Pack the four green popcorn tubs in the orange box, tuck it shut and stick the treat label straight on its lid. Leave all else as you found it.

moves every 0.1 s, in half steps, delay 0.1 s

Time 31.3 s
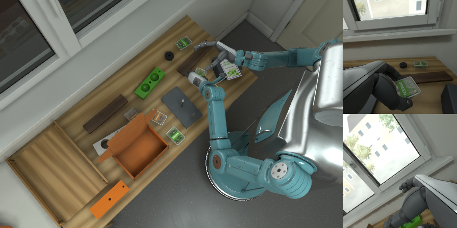C572 R545755396410519461460500592089t515495625i521598626m504599625e659778411 L548806399525581553590501457050t515490624i521425625m504424625e568776291

R486574580509492481500 L476442417501510499500
R486574580509490481500e511450563 L470456405500510497500
R486574580509490481500e503448560 L468466402499510499500e473492408
R488572582509492481500 L466470401500508500500e476486405
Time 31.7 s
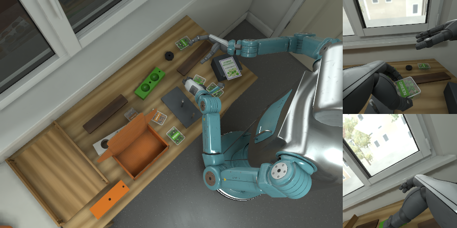C572 R542771412417534456453500588089t515495625i521598626m504599625e664769424 L543794381529581552587501451050t515490624i521425625m504424625e560775276

R488572582511492479500 L464472401501508499500
R488572582512490481500 L459470402501508499500
R486572583512490481500 L453472404500508500500
R488572584512492481500 L449478408499508499500
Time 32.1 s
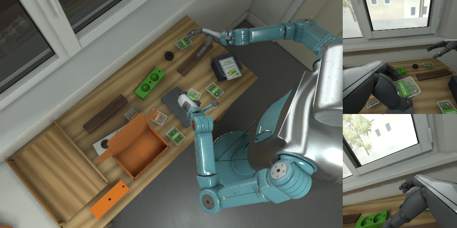C572 R540787430426548454447500585089t515495625i521598626m504599625e661759434 L535788361531580551584501446050t515490624i521425625m504424625e554771256

R489572583512492481500 L442486410499510499500
R488570582512492481500 L436496415500510500500
R487564574512494481500 L435506426500508500500
R489558565514496482500 L441516435499506499500
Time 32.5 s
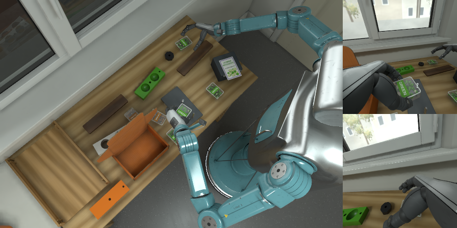C572 R537803447436561454442501581089t515495625i521598626m504599625e651749440 L523786342535581548580501440050t515490624i521425625m504424625e550760238

R490550558512498484500 L439522439499506499500
R492538545510498488500 L432530437500508500500
R493524531509500492500 L425536436500508500500
R498514513 L422542438500510500500
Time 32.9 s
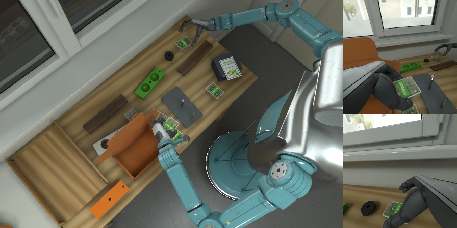C572 R536812458443571458440500580089t515495625i521598626m504599625e636740441 L509791329538581546577500436050t515490624i521425625m504424625e549753230

L421546443499512501500
L422548447499512501500
L433544456499512501500
L450534469499510501500
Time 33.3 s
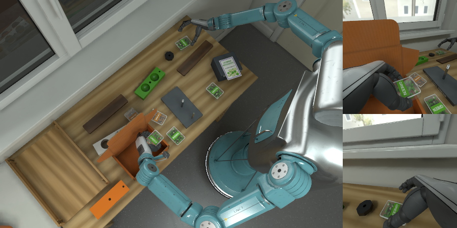C572 R536813459444572459441499581089t515495625i521598626m504599625e634740441 L493800317541581542572500430050t515490624i521425625m504424625e547754235

L471522483
L488510492
hold
Lt502487499m500505499
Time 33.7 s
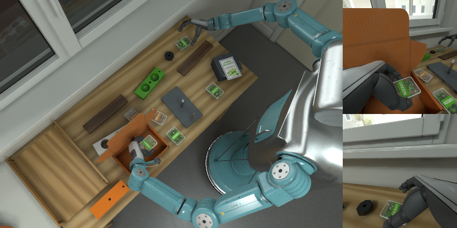C572 R536813459444572459441500581089t515495625i521598626m504599625e634740441 L487804313543581541569500428050t515490624i521425625m504424625e544755242

L500500500500500500500
hold
hold
L500512500
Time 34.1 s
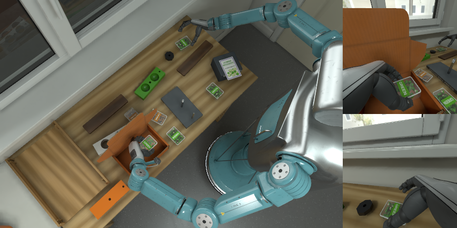C572 R536813459444572459441500581089t515495625i521598626m504599625e634740441 L487804313543581541569500428050t516490624i521425625m504424625e544755241

L500526500
L503546500
L501560501
L501566501
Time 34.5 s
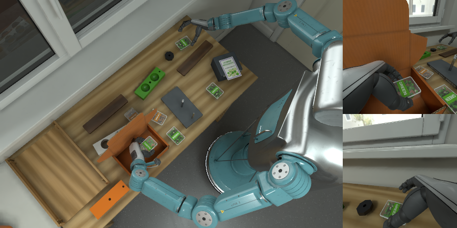C572 R536813459444572459441500581089t515495625i521598626m504599625e634740441 L488811313543581541569500428050t516490624i521425625m504424625e544757244

L500562500
L500548500
L500530500
L500516500
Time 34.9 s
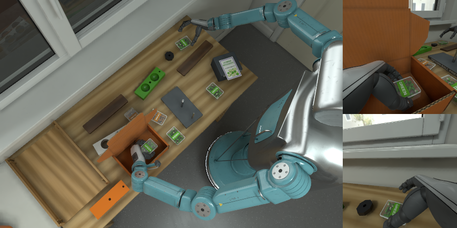C572 R536813459444572459441500581089t515495625i521598626m504599625e634740441 L488823314543581541569500428050t516490624i521425625m504424625e545760251

L499510499
Lt500487499i500509499
L500502500
hold
hold
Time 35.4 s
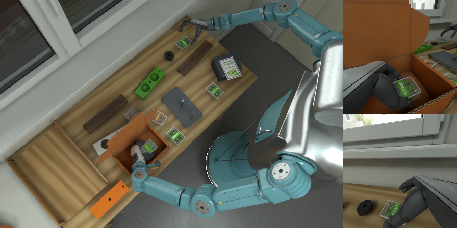C572 R536813459444572459441500581089t515495625i521598626m504599625e634740441 L487825313542581541569500428050t516490624i521425626m504425625e544761253

R496508498t500505500i500495500m500494500
R493520495t500511500i500490500m500489500
R489534491t500502500i500499500m500499500
R485542489t500506500i500497500m500498500
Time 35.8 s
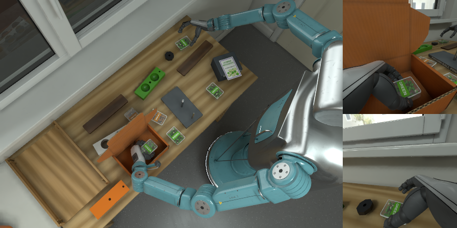C572 R535815459444572459441499580078t515500625i521592626m504593625e633741440 L487825313542581541569500428050t516490624i521425626m504424625e544761253

R485542489t500502500i500497500m500496500
R486536491i500497500m500495500
R492526494t500502500i500497500m500496500
R494514497t500503500i500499500m500499500
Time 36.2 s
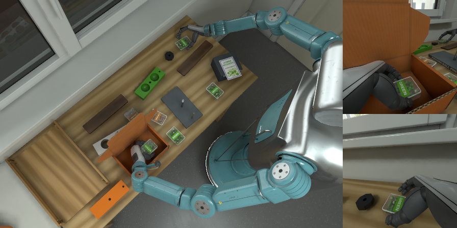C572 R532823456444572459441500580070t515504625i521589626m504589625e626746434 L487825313542581541569500428050t516490624i521425626m504424625e544761253

R499506499t500500499
Rt500500499m500499500
Rt500505500i500496500m500497500
Rt500502500i500501500m500499500
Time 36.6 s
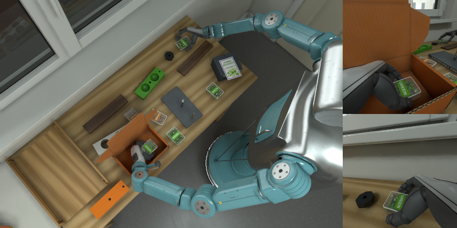C572 R532825456444572459441500580068t515506624i521588626m504588625e624748432 L487825313542581541569500428050t516490624i521425626m504424625e544761253

Rt500503500i500499500m500498500 Lt499490499i500506499m500503499
Rt500505500i500497500m500495500 Lt500497500i500502500m500501500
Ri500497500 Lt500501500i500499500m500499500
Rt500505500i500497500m500495500 Li500499500m500499500
